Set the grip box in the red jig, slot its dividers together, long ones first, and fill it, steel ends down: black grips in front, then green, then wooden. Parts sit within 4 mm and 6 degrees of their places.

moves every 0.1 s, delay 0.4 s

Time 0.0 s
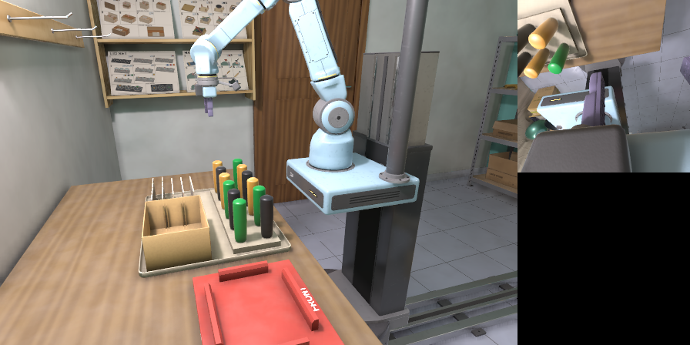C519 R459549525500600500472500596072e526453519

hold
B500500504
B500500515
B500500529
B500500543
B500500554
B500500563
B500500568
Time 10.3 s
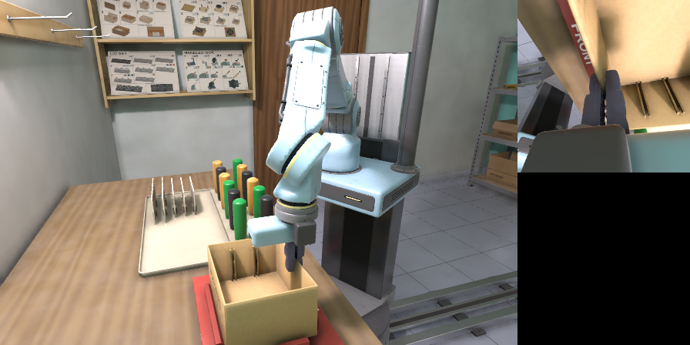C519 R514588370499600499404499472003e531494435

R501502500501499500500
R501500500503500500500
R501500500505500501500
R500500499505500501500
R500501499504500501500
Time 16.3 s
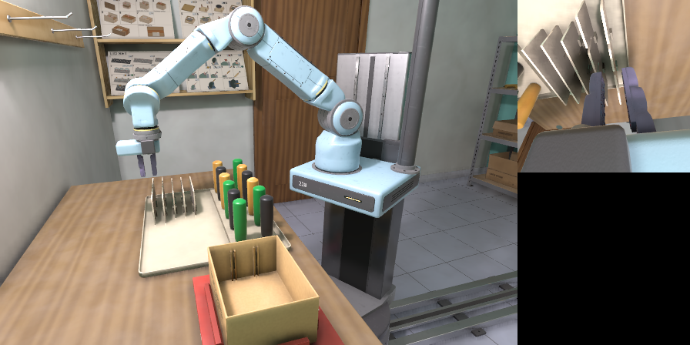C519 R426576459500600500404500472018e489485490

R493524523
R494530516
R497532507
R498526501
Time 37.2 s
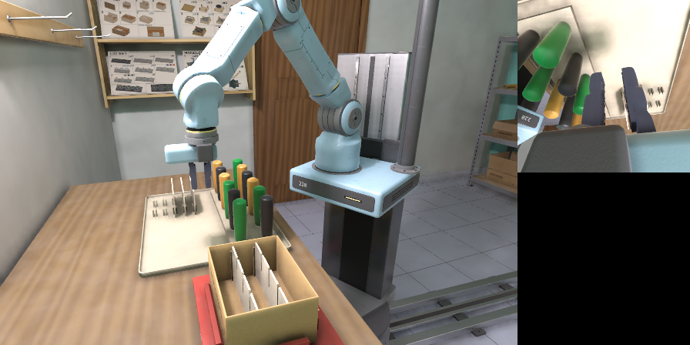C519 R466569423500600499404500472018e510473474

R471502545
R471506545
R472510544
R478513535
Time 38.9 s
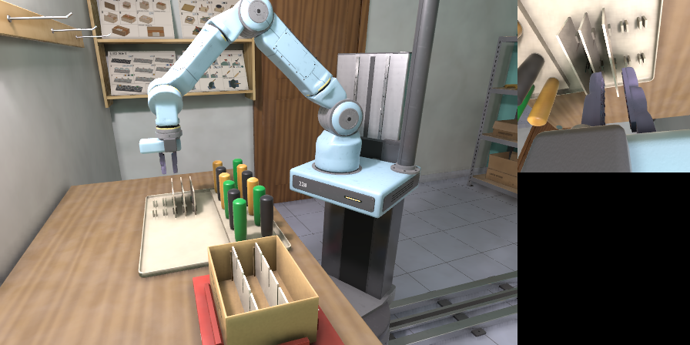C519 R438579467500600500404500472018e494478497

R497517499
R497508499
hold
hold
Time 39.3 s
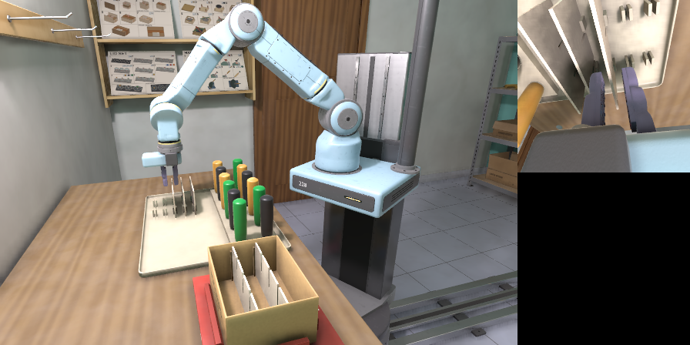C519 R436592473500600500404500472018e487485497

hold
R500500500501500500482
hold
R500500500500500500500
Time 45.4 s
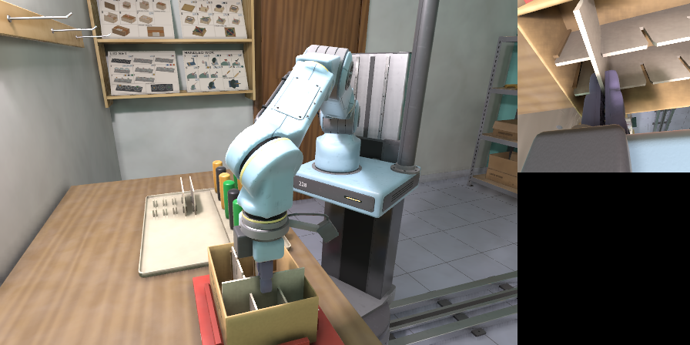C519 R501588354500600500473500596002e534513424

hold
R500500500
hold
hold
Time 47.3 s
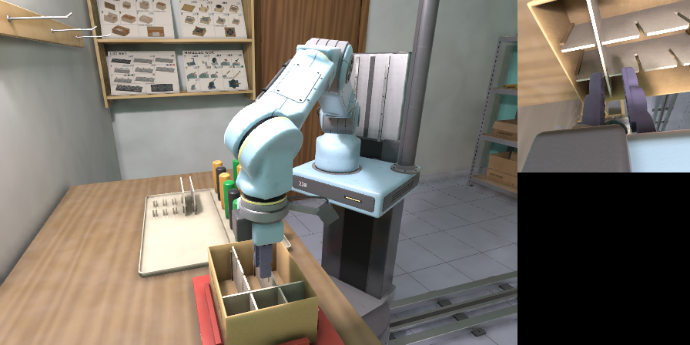C519 R500577355500600500469500595018e534508426

R478495546501481500500
R477497547500481500500
R478497547500481500500
R478498547500482500500
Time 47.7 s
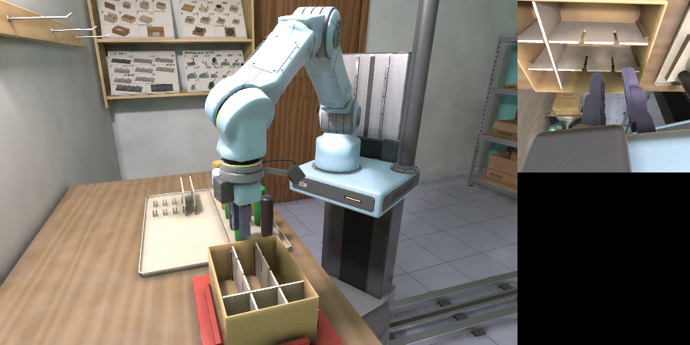C519 R491571373500600500447500585018e530492437

R478498547501482500500
R477498547501481500500
R478499547500481499500
R478498547500481500500
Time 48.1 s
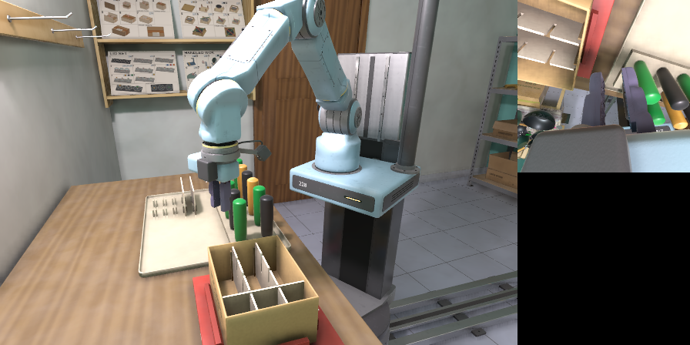C519 R480570396500600499422500563018e521479453

R478498547500482500500
R478498546500482500500
R477499548500481500500
R478499546500481500500
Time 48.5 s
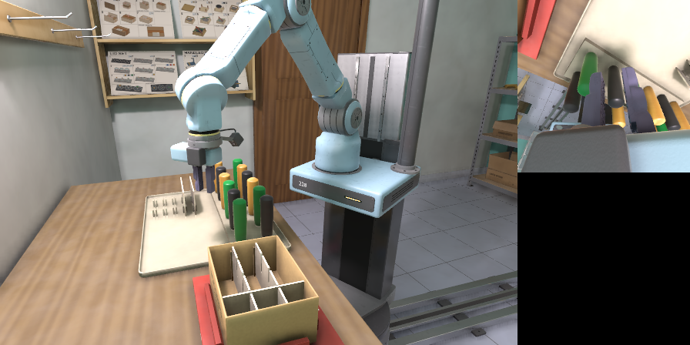C519 R470569417500600500407500538018e515474467

R478501547500481500500
R478502548500481500500
R478504547500482500500
R478508545500482500500
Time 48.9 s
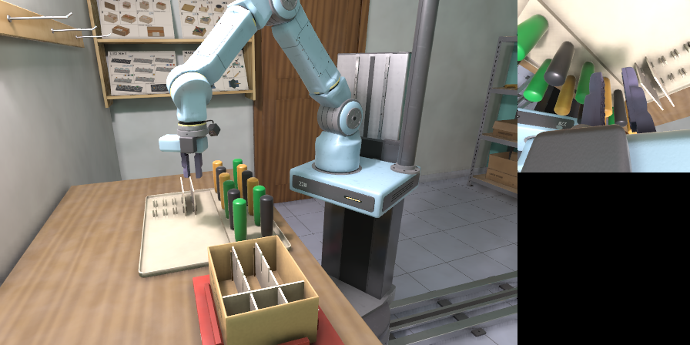C519 R460569437500600500400500510018e509471480

R482513539500484500500
R488515526500490500500
R495513513500495500500
R498507504
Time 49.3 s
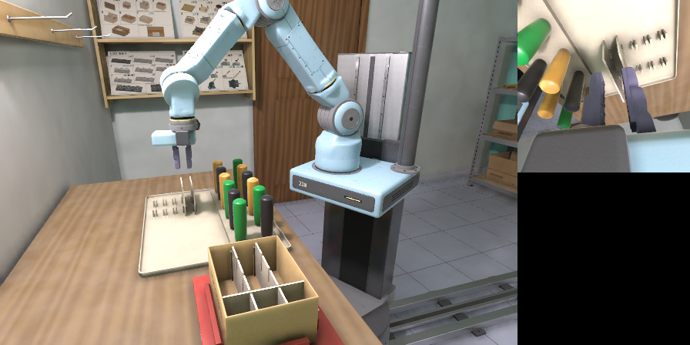C519 R450571458500600500402500482018e503471493

hold
hold
R498504506
R496510514
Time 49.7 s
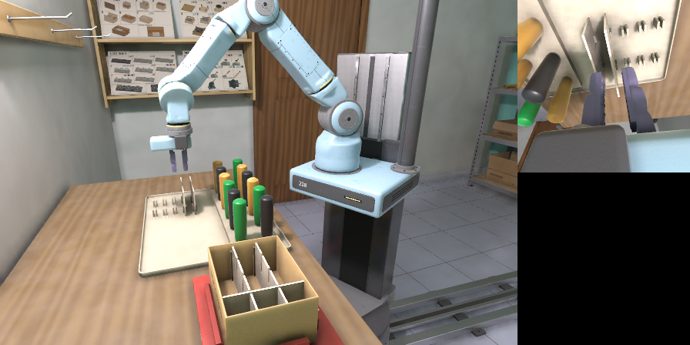C519 R446576465500600500404500472018e499473497

R494519521
R494526523
R496531516
R498532506
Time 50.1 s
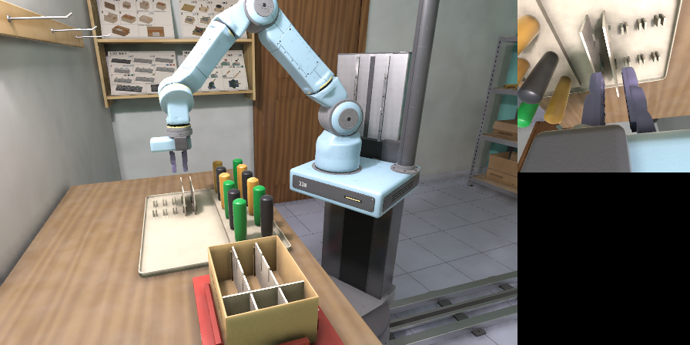C519 R445578468500600500404500472018e498474498

R497526500
R496517500
R498508500
hold
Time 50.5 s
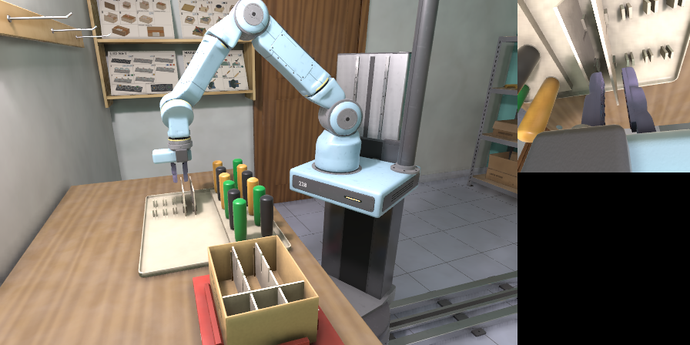C519 R443591474500600500404500472018e491480500

R500500500
hold
R500500500501500500482
hold
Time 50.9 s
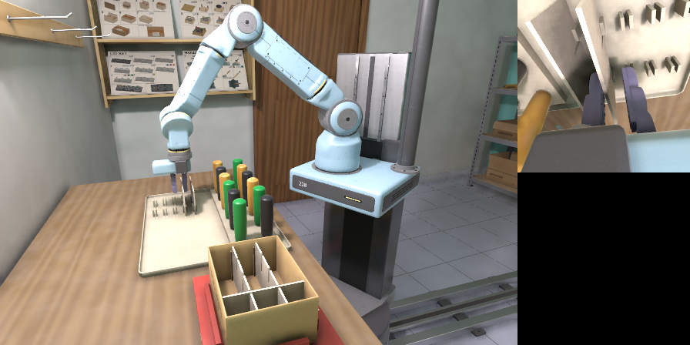C519 R442595474500600500404500472018e489483499

R500500499
hold
hold
hold
R500499500
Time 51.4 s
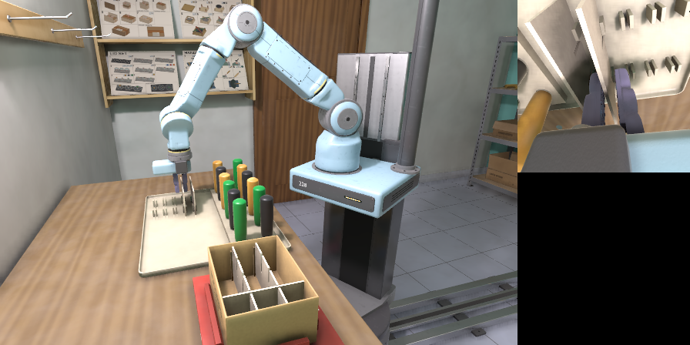C519 R442595474500600501404500472006e489483498

R500492500
R500483500
R500469500
R501457497500501500500
R506455488500505500500
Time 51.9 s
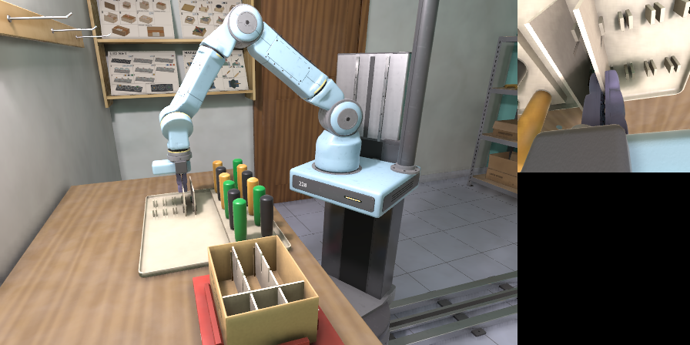C519 R442595474500600501404500472002e489482498

R511460476500510500500
R516468465500514500500
R519477460500516500500
R520484457500517499500
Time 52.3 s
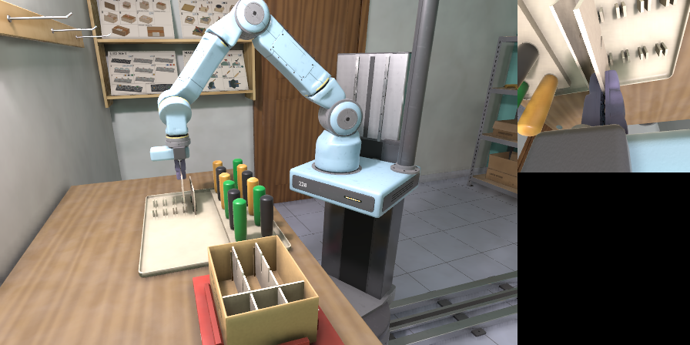C519 R443580473500600500404500473002e497474500

R521488455500518499500
R521491456500518500500
R521493456500517500500
R521494456500517500500
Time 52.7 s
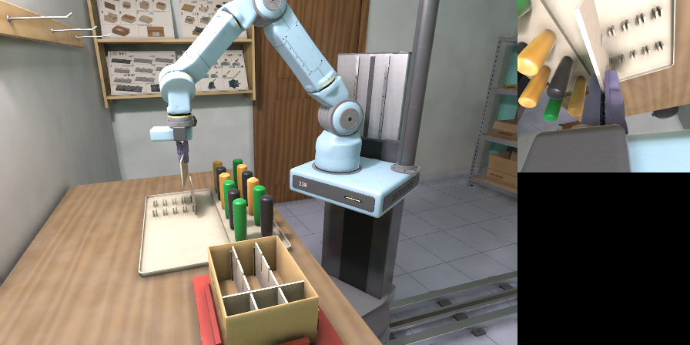C519 R451567458500600500400500495002e507469491

R522496456500518500500
R522496456500518500500
R522495456500518500500
R521495455500518500500
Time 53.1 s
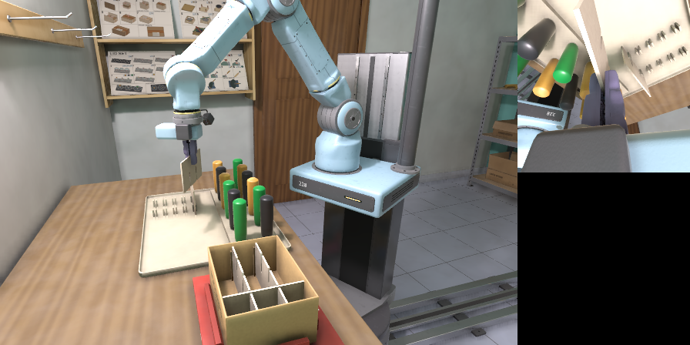C519 R460563439500600500402500522002e513468480

R521496456500517500500
R521496456500517500500
R521496456500518500500
R521496457500518500500
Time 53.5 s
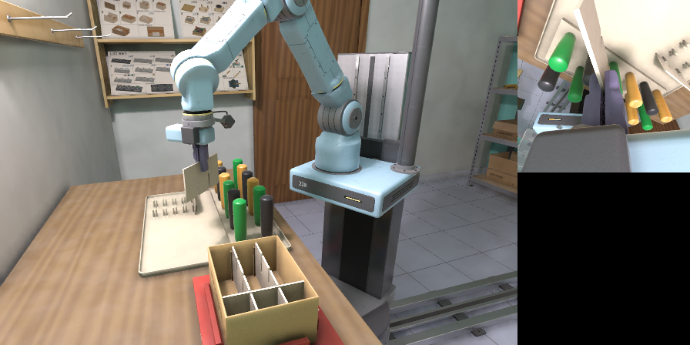C519 R470561420500600500412500548002e518470469

R522497456499518500500
R521498456499517501500
R521500457500517500500
R522503456500518500500
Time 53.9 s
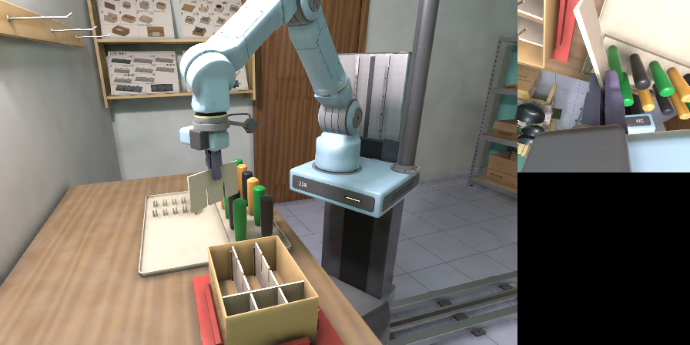C519 R478559403500600500426500567002e523474460

R521507456500518500500
R520516460500516500500
R516523467499513500500
R510523480499508500500
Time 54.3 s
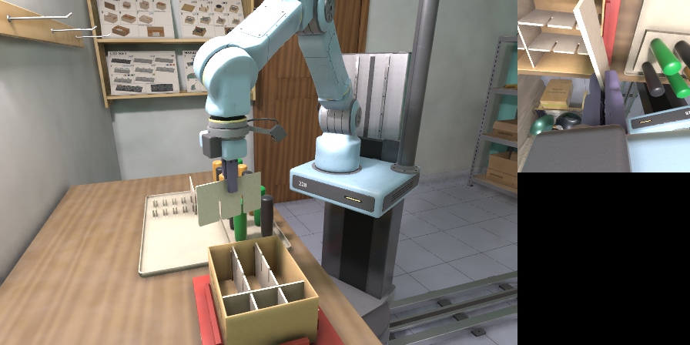C519 R489558381500600500450500587002e530483445

R504518493
R500510499500501500500
hold
hold
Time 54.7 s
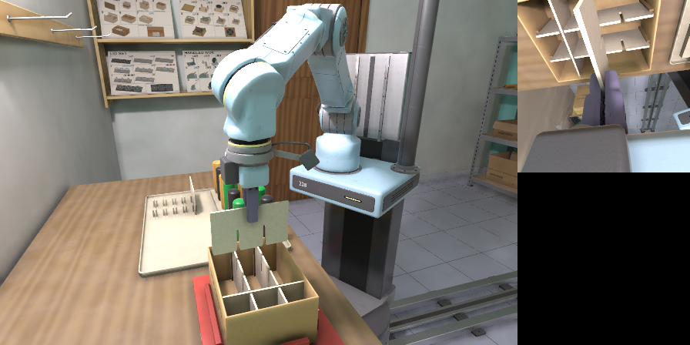C519 R497566365500600500471500596002e533494434

hold
R501502500
R501505500
R501508500
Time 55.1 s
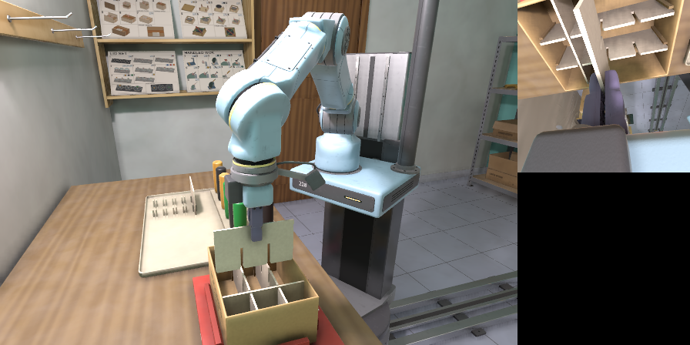C519 R498569364500600500472500596002e533495433

R500510500
R500509500
R500507501
R500504501
hold
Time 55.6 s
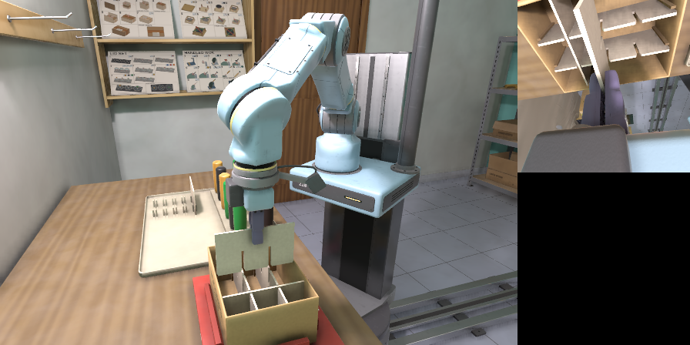C519 R498572364500600500472500596002e533496433

hold
hold
R500508500
R500516500
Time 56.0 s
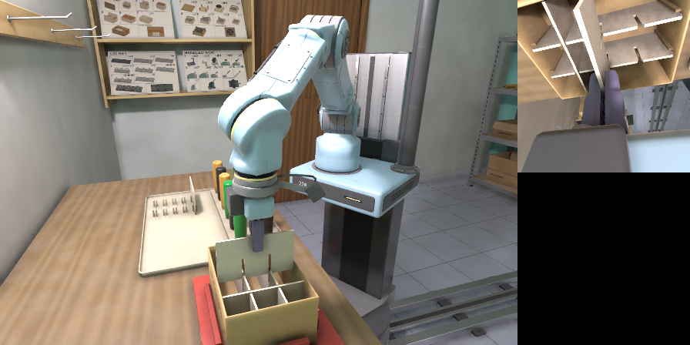C519 R498575365500600500472500596002e533497432

R500523500
R500525500
R500526500
R500522500
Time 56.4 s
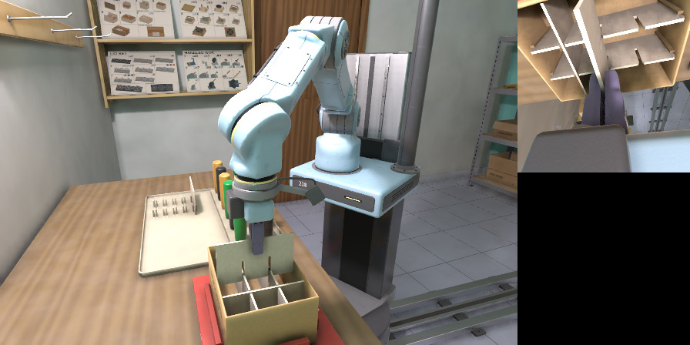C519 R498578365500600500472500596002e533498432

R500517500
R500511500
hold
R500502500
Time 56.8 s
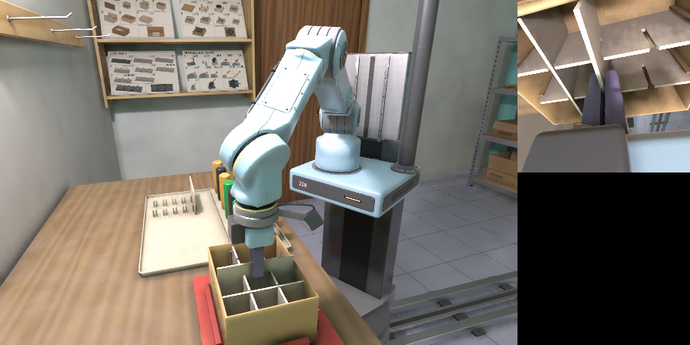C519 R498588365500600500472500596002e532502430

hold
hold
R500500500500500500500
hold
hold
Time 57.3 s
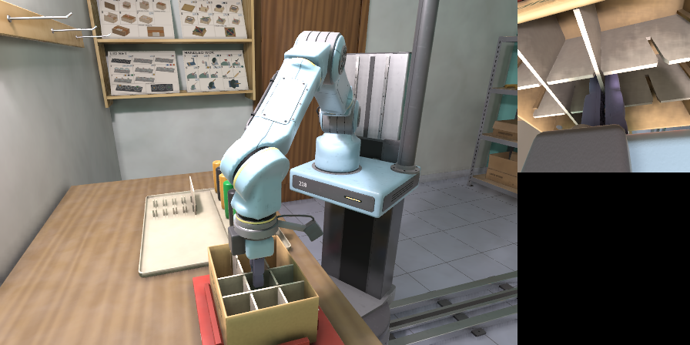C519 R498591364501600500472500596002e531505429

hold
R500500500500500500512
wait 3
R500497499
R500491498
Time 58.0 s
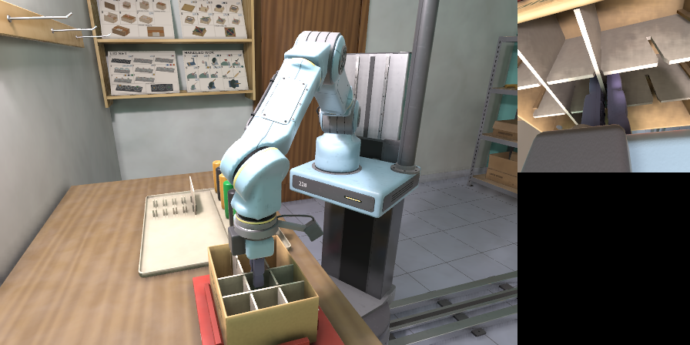C519 R498591364501600500472500596009e531504429

R501481498
R501469499
R498463505500497501500
R492468519500491500500
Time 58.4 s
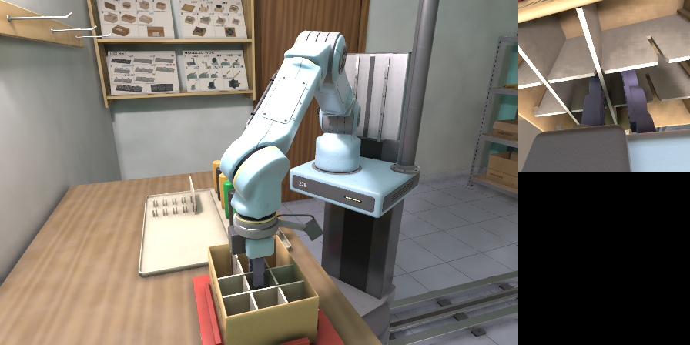C519 R498589364501600500472500596018e531504429

R486477532500486500500
R482485540500484500500
R483491542500482500500
R482494542501482500500
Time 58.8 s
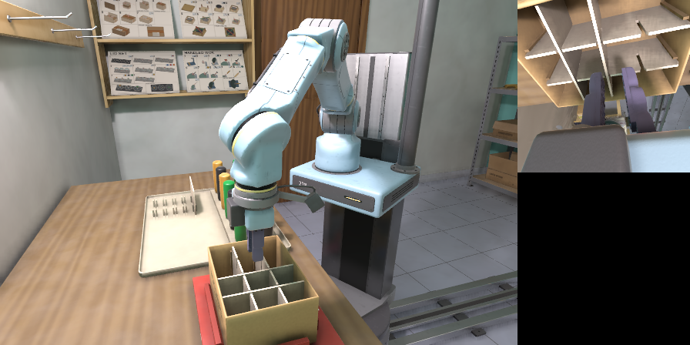C519 R497577366500600500469500595018e533498431

R481495543501481500500
R482496542500482499500
R482497543500482499500
R482498543500482500500
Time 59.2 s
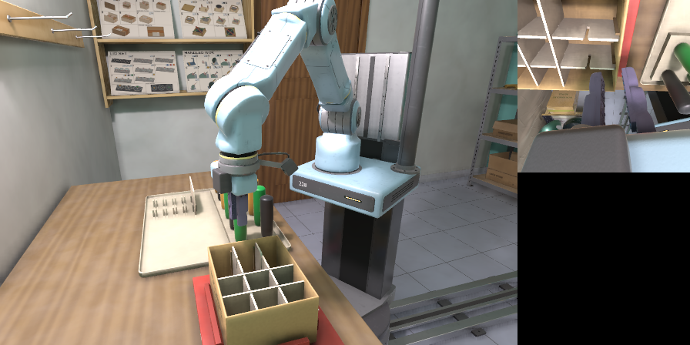C519 R490571383500600499445500584018e528485443

R483499542500481500500
R482498543500481500500
R481498543501482500500
R482498543501482500500
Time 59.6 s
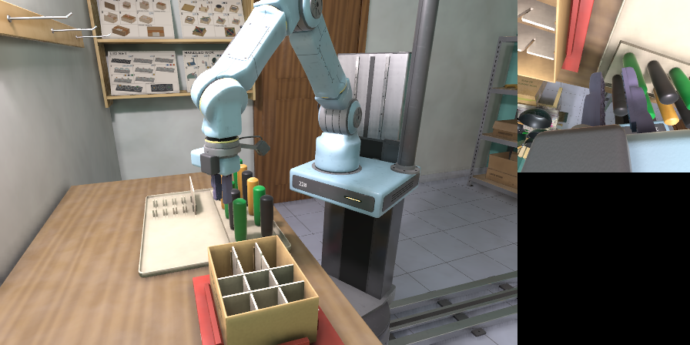C519 R482570402500600500424501565018e522477456

R482498543500482500500
R482499543500481500500
R482499543500481500500
R482500543500481500500
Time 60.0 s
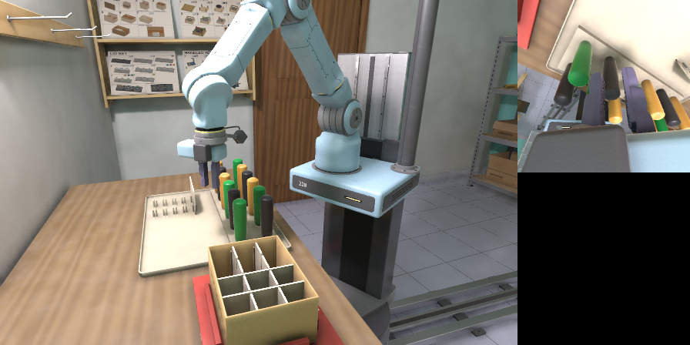C519 R473569421500600500409500541018e517472468

R482500543500482500500
R482502544500482500500
R482505543500482500500
R482508541500482500500
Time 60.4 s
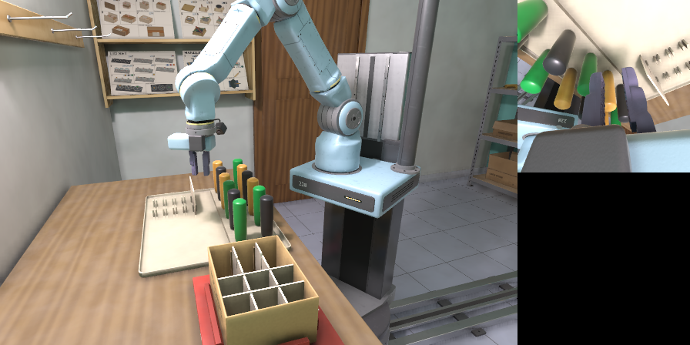C519 R465569439500600500401500513018e512468480

R485512536500484500500
R490514525500490500500
R495512512500495500500
R498507504500498500500
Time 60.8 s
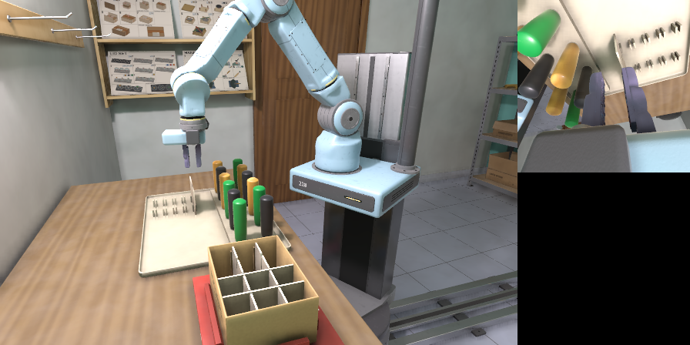C519 R456571460500600500402500482018e506468495

R500502501
hold
hold
R498504506
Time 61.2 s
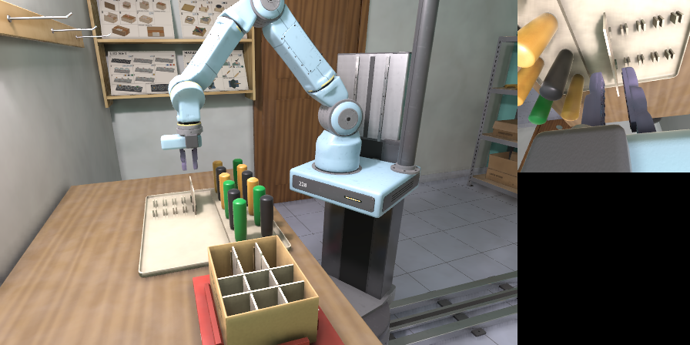C519 R453576467500600500404500472018e503470498

R497510513
R495519520
R494526523
R495532516
R497533507
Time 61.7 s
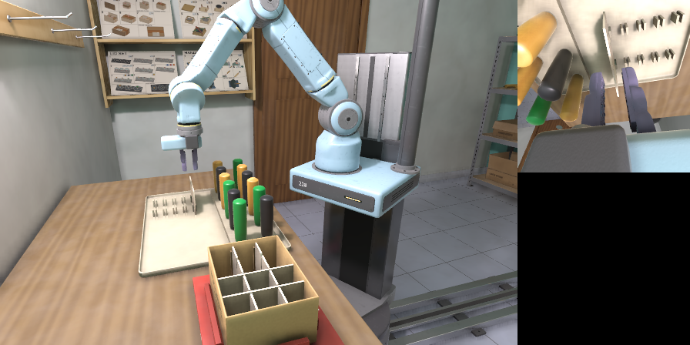C519 R453576468500600500404500472018e502470499

R497526501
R497517499
R498508499
hold
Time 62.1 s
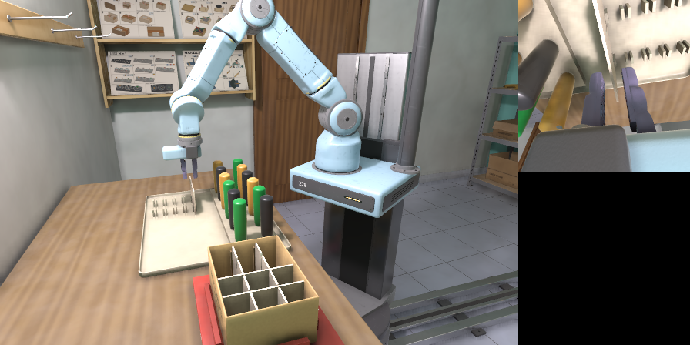C519 R450587476500600500404500472018e496475502

hold
hold
R500500500500500500482
hold
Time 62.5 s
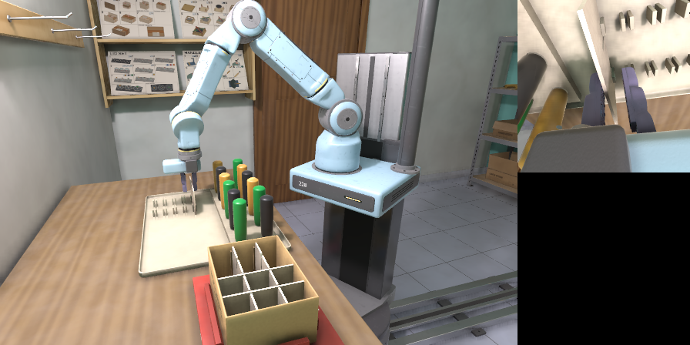C519 R449595476500600500404500472018e491480500

hold
hold
hold
hold
R500499500
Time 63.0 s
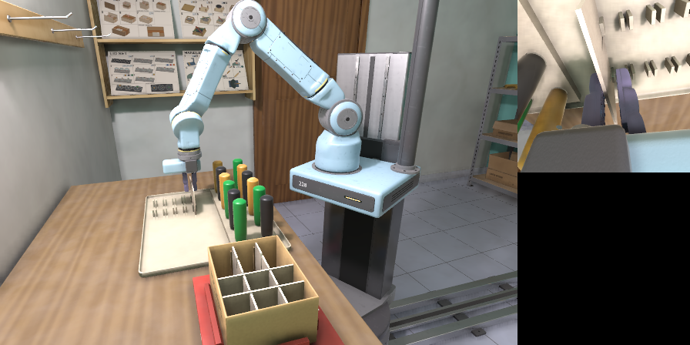C519 R449595476500600500404500472007e491480500

R500492500
R500483500
R500469500
R501457497500501500500
R504453489500504500500
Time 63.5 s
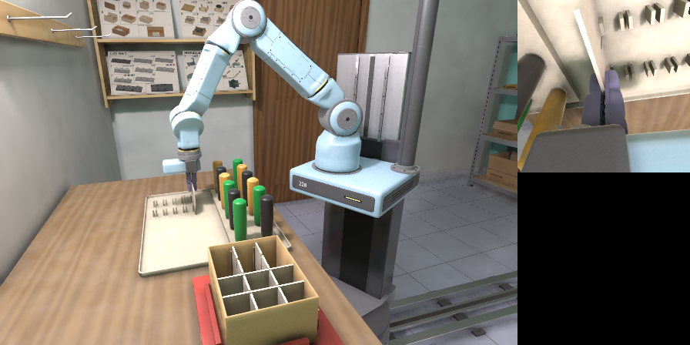C519 R449595476500600500404500472002e491480500

R508458479500509500500
R513466469500513500500
R516474463501516499500
R517481460501518499500
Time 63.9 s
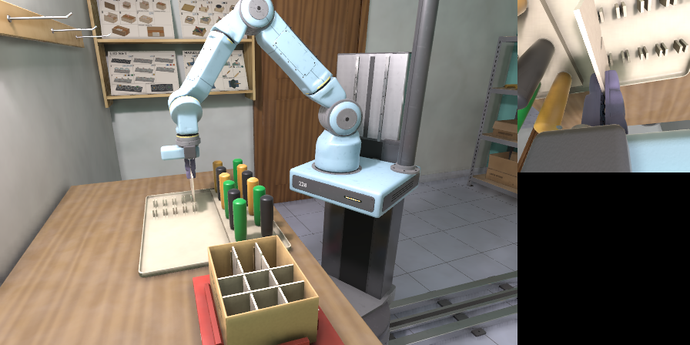C519 R449582476500600500404500472002e498473502

R517487459500518500500
R518491459500518500500
R517493459500518500500
R517494459500517500500
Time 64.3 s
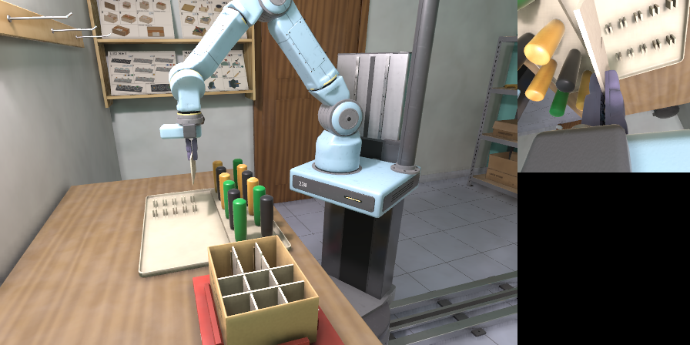C519 R455567464500600500400500491002e508466497

R517495460500518500500
R518497459500518500500
R518497460500517500500
R518497460500517500500
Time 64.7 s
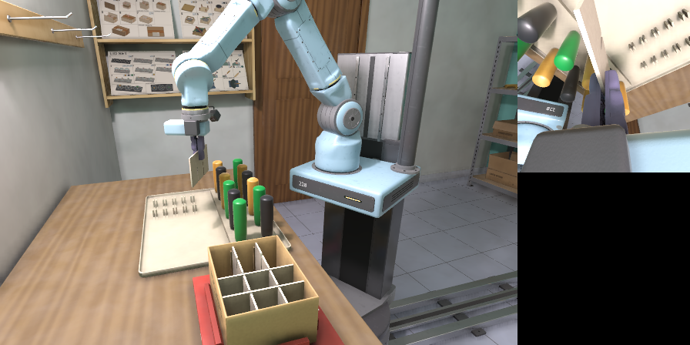C519 R464562444500600500402500522002e515465484

R517496460500518500500
R517497459499518500500
R517497460500518500500
R517497460500517500500
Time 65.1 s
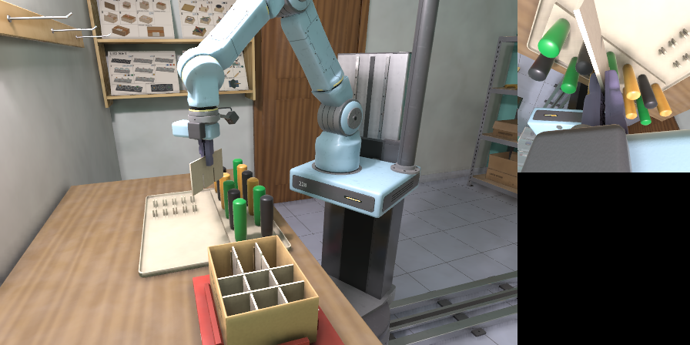C519 R471560428500600500410500544002e518466477

R518498459500517500500
R518500460500518500500
R518501459500518500500
R517504459499518500500
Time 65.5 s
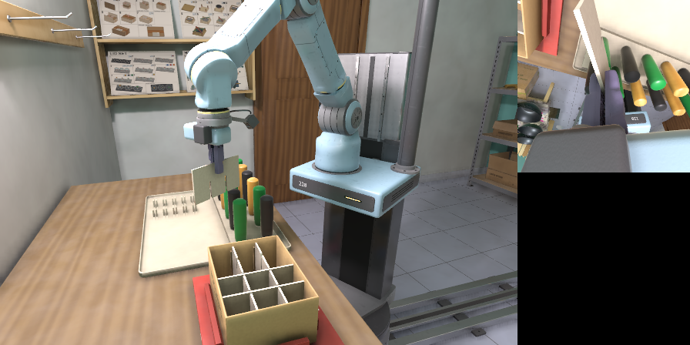C519 R479559411500600500426500567002e523469466

R517508460499518501500
R517516463500516500500
R515523468500514500500
R508523480500509500500
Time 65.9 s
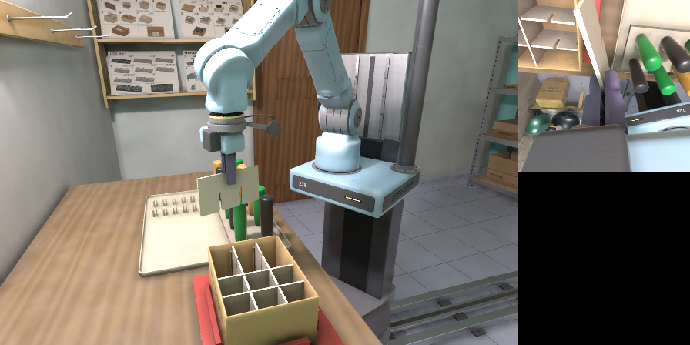C519 R488558391500600500449500586002e528477452

R503518493
R500510499
hold
hold
